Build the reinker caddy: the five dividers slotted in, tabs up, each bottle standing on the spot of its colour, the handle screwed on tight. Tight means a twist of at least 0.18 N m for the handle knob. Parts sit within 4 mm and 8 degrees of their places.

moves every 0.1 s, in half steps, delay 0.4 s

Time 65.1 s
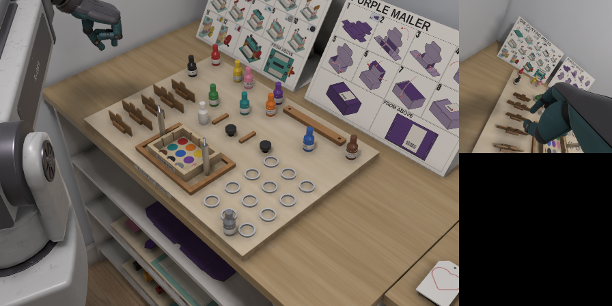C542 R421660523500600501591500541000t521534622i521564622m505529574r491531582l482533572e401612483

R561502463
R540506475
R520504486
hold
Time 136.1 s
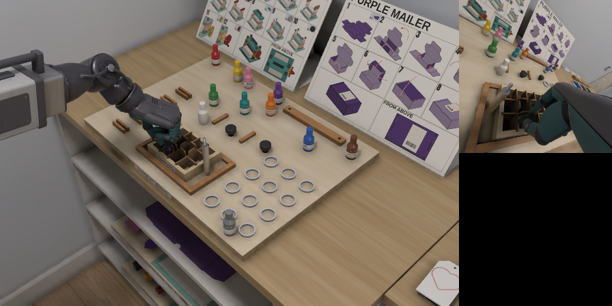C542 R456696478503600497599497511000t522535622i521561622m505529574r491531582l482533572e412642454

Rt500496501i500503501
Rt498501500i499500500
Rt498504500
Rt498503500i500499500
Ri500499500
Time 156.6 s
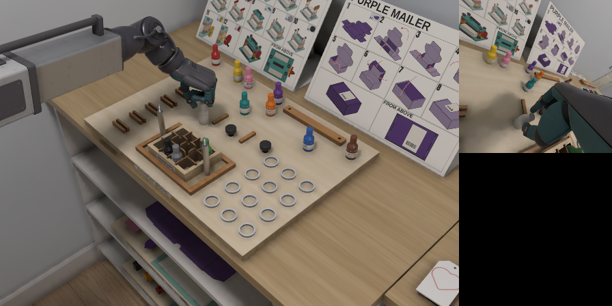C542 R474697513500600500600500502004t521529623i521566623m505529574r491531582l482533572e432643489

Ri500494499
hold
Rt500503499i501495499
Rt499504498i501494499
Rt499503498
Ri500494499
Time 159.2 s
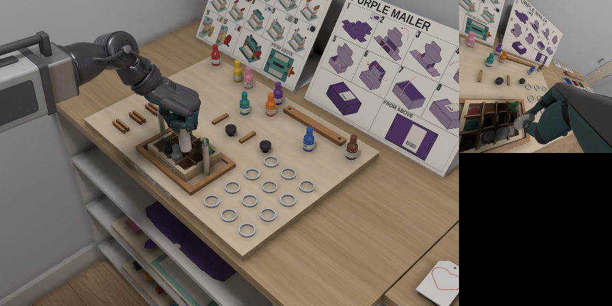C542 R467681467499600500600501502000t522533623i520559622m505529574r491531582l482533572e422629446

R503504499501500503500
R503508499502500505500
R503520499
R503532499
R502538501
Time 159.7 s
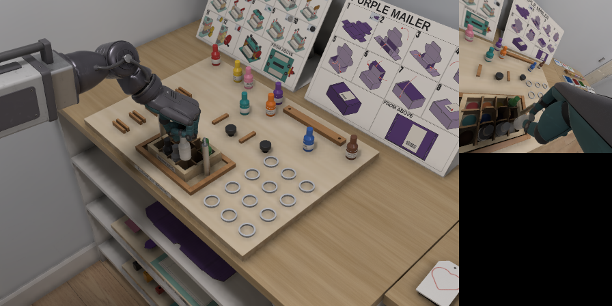C542 R467684466498600499600502502000t522533623i520559622m505529574r491531582l482533572e422631445

R502538501
R501536498
R501530498
R501518498
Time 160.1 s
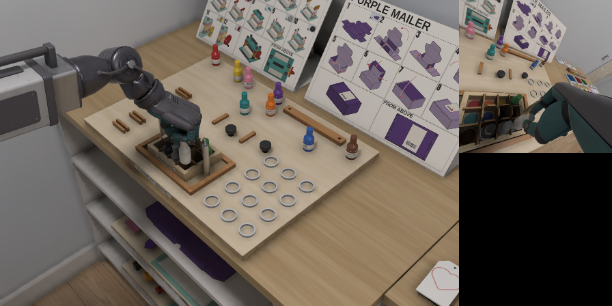C542 R467688466496600500600504502000t522533623i520559622m505529574r491531582l482533572e423634445

hold
R503500499
hold
Rt501493500i500504501
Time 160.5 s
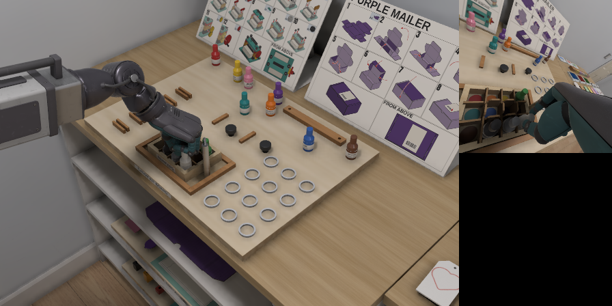C542 R467696466496600500600504502000t522533623i520559622m505529574r491531582l482533572e423640445

Rt501490500i499504501
Rt502490499
Rt500495500i500504501
Rt498502500i501504501
Rt498505500
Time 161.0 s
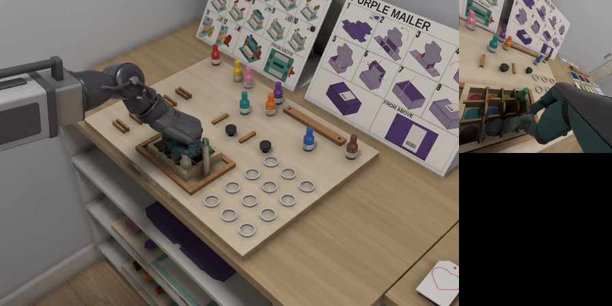C542 R467696466496600500600504502000t522532623i520560622m505529574r491531582l482533572e423640445

Rt498505500
hold
hold
hold
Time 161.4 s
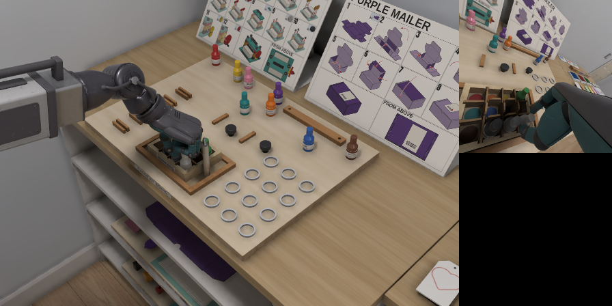C542 R467696466496600500600504502008t523524623i520565623m505529574r491531582l482533572e423640445

R503482499
R503462499
R501446498
R501440498
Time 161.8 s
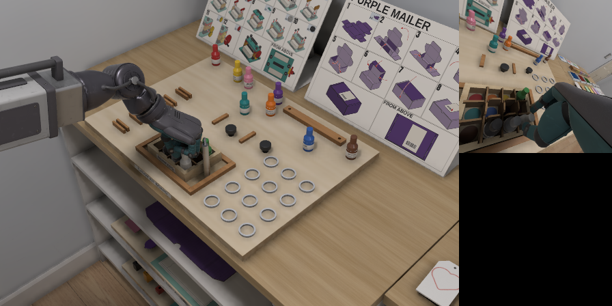C542 R467696466496600500600504502004t521529622i521566623m505529574r491531582l482533572e423640445

R502448501
R502464501
R503484499
R503496499
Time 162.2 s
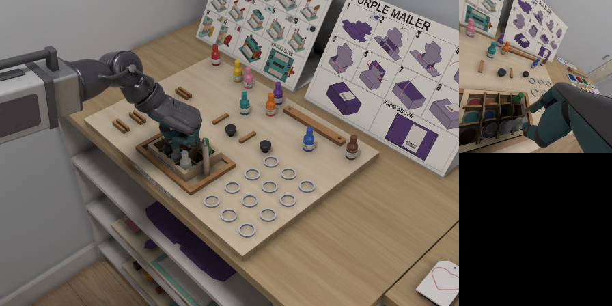C542 R467688466496600500600504502004t521529623i521566623m505529574r491531582l482533572e423635445

R503500499
hold
B500501500
B503508500
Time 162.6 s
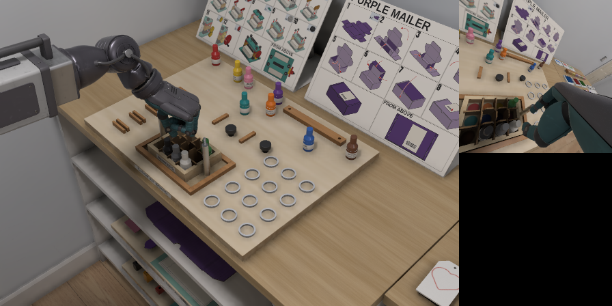C542 R467681466496600500600504502004t521529623i521566623m505529574r491531582l482533572e423628445

B508522500
B514536500
B518547500
B519551500
B518548501
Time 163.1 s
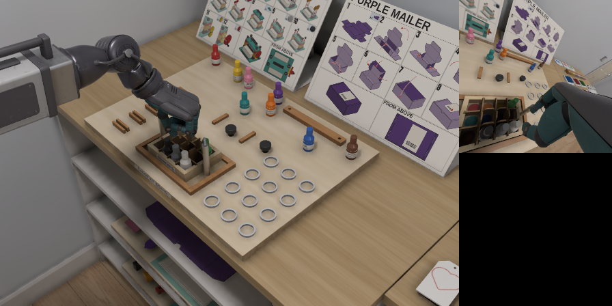C542 R467681467496600500600504502004t521529623i521566623m505529574r491531582l482533572e423628446

B515540501
B510527500
B505513499
hold
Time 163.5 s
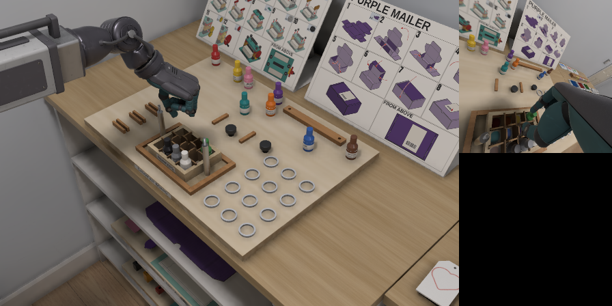C542 R466681487496600500600504502004t521529623i521566623m505529574r491531582l482533572e422628465

hold
hold
hold
hold
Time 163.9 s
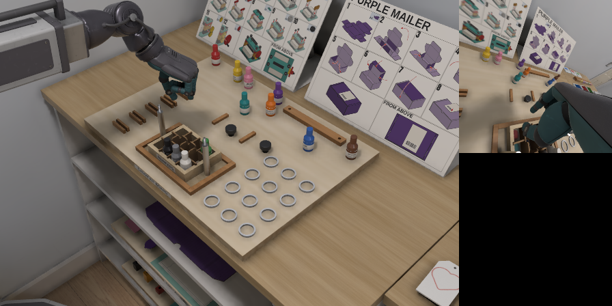C542 R465682500496600500600504502004t521529623i521566623m505529574r491531582l482533572e421628478

hold
hold
R508504529500498500500
R517508562500496500500
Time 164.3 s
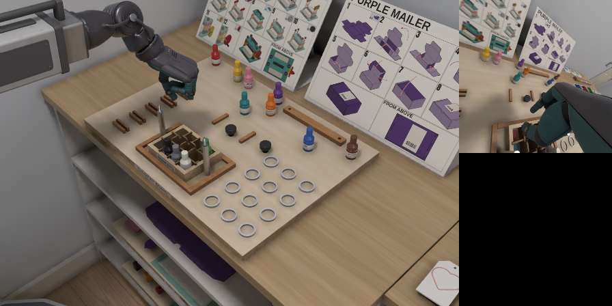C542 R464681500496600500600504502004t521529623i521566623m505529574r491531582l482533572e421628478

R523510590501494498500
R526510602501494498500
R528512607501494498500
R527512609501494498500
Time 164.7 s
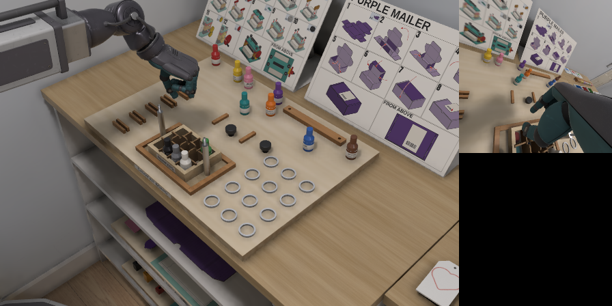C542 R465682504496600500600504503004t521529623i521566623m505529574r491531582l482533572e421629480

R526512611501492498500
R527512609503492499500
R527512609503494499500
R527512609503494499500
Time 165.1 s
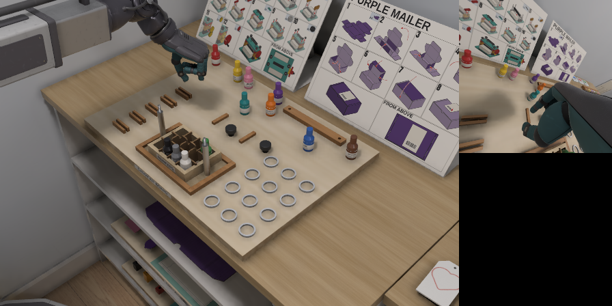C542 R470684525497600499600503507004t521529623i521566623m505529574r491531582l482533572e427631498

R527512609501492498500
R527512609501492498500
R528510607503494499500
R526510600503494499500
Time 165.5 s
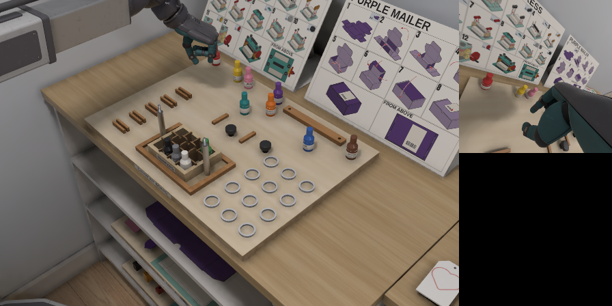C542 R476687549498600499599502512004t521529623i521566623m505529574r491531582l482533572e434634519

R518516575
R511520545501496498500
R506512519
hold
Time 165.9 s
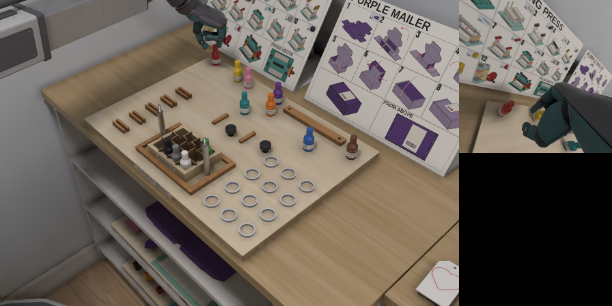C542 R481689572499600499599501517004t521529623i521566623m505529574r491531582l482533572e440636540

hold
hold
hold
R499510497
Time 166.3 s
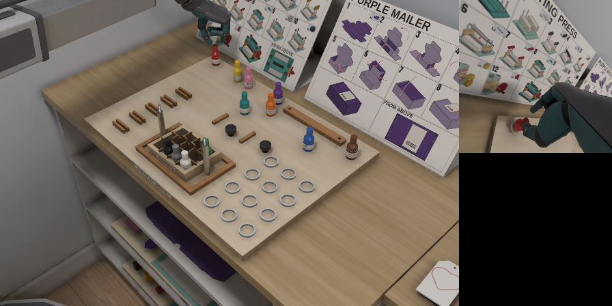C542 R483692581500600499598500519004t521529623i521566623m505529574r491531582l482533572e443640551

R494520498
R494522498502500501500
R499518497
R501510498
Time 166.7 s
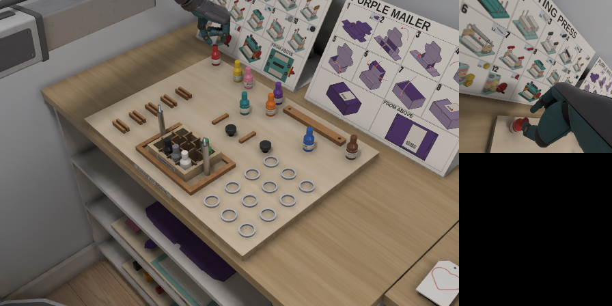C542 R483692581500600500598500519004t521529623i521566623m505529574r491531582l482533572e443640551

hold
hold
hold
hold
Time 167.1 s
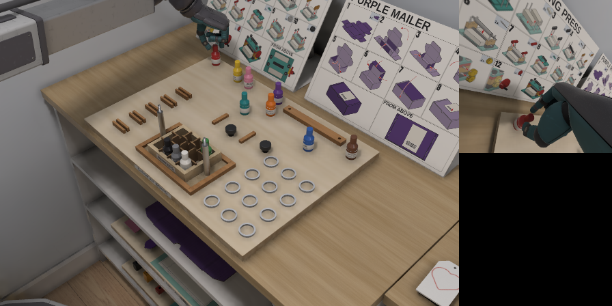C542 R482697581500600500598500519004t521529623i521566623m505529574r491531582l482533572e442643550

hold
hold
R501498498
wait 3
Rt500507500i501493499
hold
Ri500494499
hold
Rt499504499i499495499
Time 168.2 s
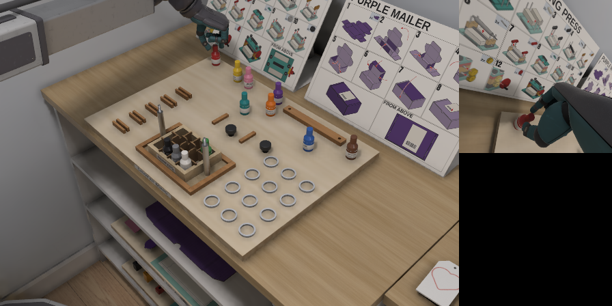C542 R482697581500600500598500519003t521529623i521566623m505529574r491531582l482533572e442644550

Rt499505498i499493499
Rt499506498
Ri500493499
Rt502508498
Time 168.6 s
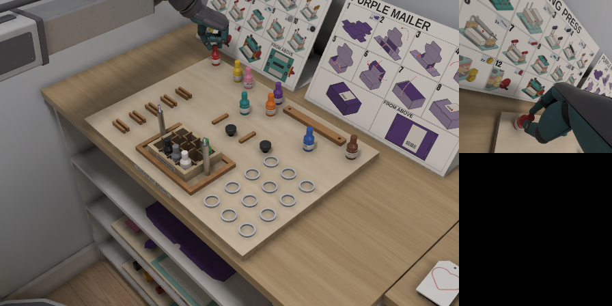C542 R482697581500600500598500519000t521534623i521561622m505529574r491531582l482533572e442644550

Rt503509497i501494499
hold
hold
R498480482500508500500
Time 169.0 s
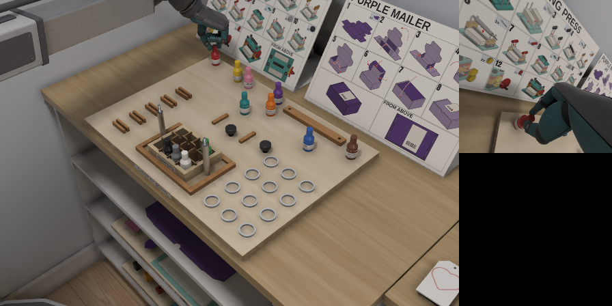C542 R482697581500600500598500519000t520533623i521559622m505529574r491531582l482533572e442644550

R493462461500516500500
R486464430500522500500
R480480407499528502500
R477488393499530502500
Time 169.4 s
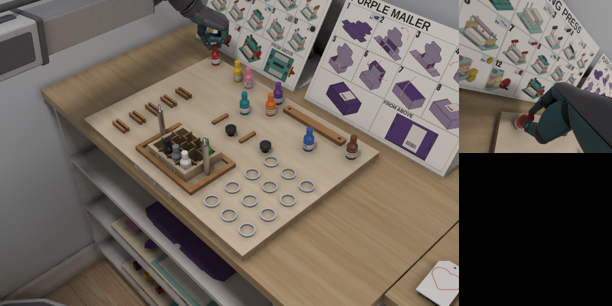C542 R482697580500600500598500519000t522534623i522559622m505529574r491531582l482533572e442644550

R477488391497532501500
R477488393497530501500
R477488393497530501500
R477490393499530502500
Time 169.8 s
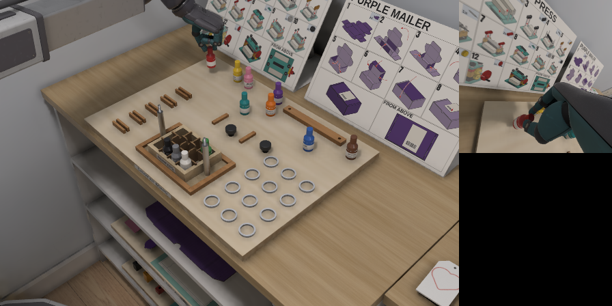C542 R478690565499600501600501501000t522534623i522559622m505529574r491531582l482533572e438638542

R479490392499532504500
R479490392499532504500
R478488393497530501500
R478488393497530501500
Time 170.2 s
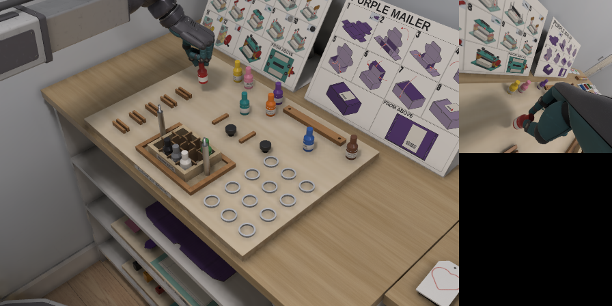C542 R473688543499600500598501480000t522534623i522559622m505529574r491531582l482533572e432636526

R477490391499530502500
R478490393499530502500
R480490400499528504500
R486496424497522503500
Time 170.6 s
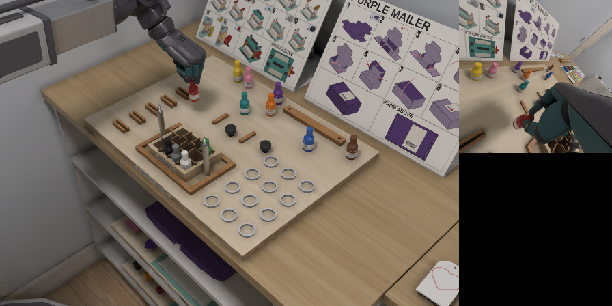C542 R468686520498600501591502459000t522534623i522559622m505529574r491531582l482533572e427633510

R492500448497514501500
R497502473
R500502489500504500500
hold
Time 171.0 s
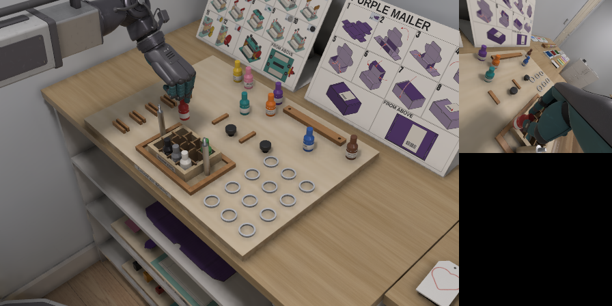C542 R463684499497600501581504441000t522534623i522559622m505529574r491531582l482533572e424631495

R503500499499500502500
hold
hold
R503500499497500501500
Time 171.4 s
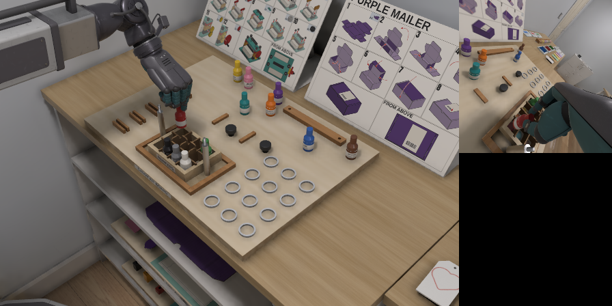C542 R462684494497600501577503437000t522534623i522559622m505529574r491531582l482533572e423631490

R501504498496500500500
R501518498
R501530498
R503536499
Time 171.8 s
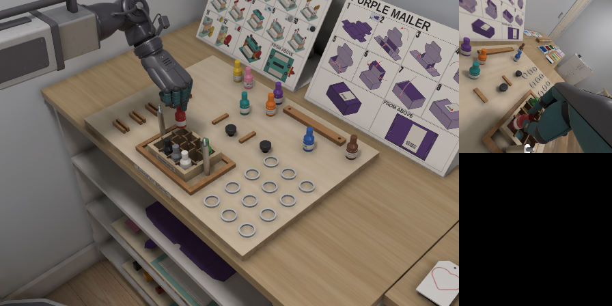C542 R462684494496600501578503437000t522534623i522559622m505529574r491531582l482533572e423631490

R503538499
R502536501
R500532500
R501518498
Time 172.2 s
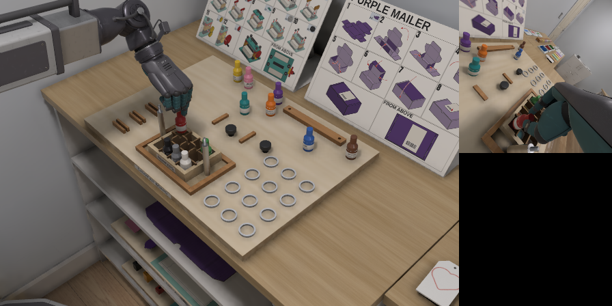C542 R462688494496600499578502437000t522534623i522559622m505529574r491531582l482533572e423634491

hold
hold
hold
Rt501490500i500504501
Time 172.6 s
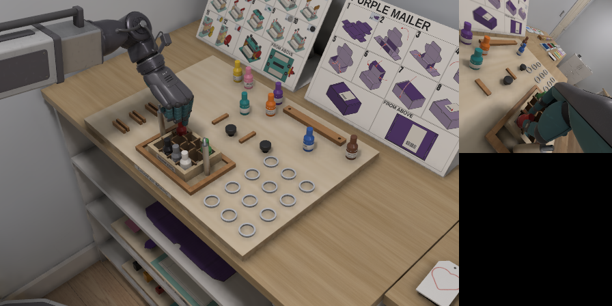C542 R462695494496600499578502437000t522534623i522559622m505529574r491531582l482533572e423640491

Rt503490500
Rt504489500i499504501
Rt500496500i499504501
Rt497503500i500504501
Rt496505500
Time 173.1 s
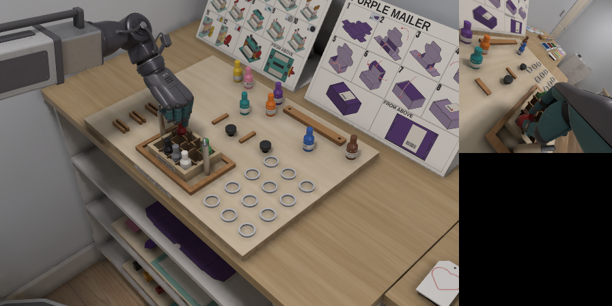C542 R462696494496600499578502437000t522532623i522559622m505529574r491531582l482533572e423641491

Rt498505500i500502500
hold
hold
hold
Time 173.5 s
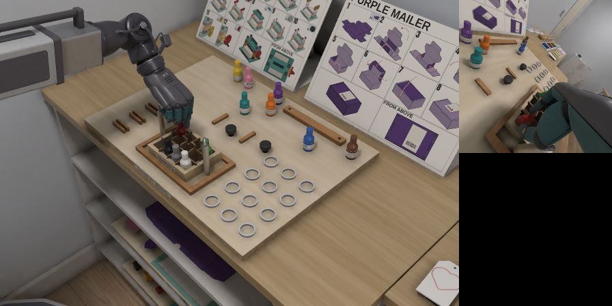C542 R462696494496600499578502437008t523524623i521565623m505529574r491531582l482533572e423641491

R509474504500498500500
R520454510500496500500
R548462527500492500500
R574486543500488500500
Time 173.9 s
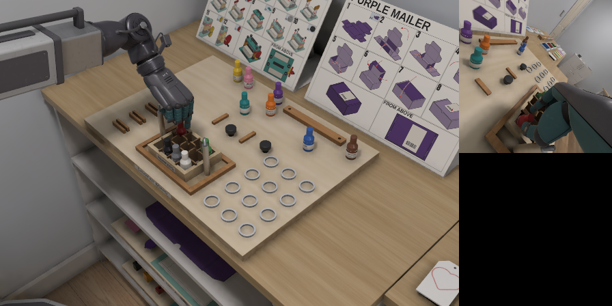C542 R462696494496600499578502437004t521529623i521567623m505529574r491531582l482533572e423641491

R591500554501486498500
R591504554501484496500
R592506552501484496500
R592506552503486499500
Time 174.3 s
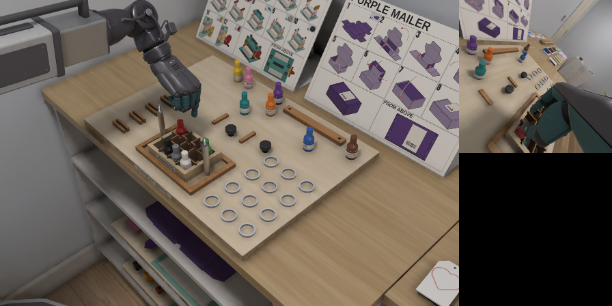C542 R468689498496600498580502440004t521529623i521567623m505529574r491531582l482533572e427635493

R591506554503486499500
R593506554501484496500
R591506554501484496500
R590504551503486497500
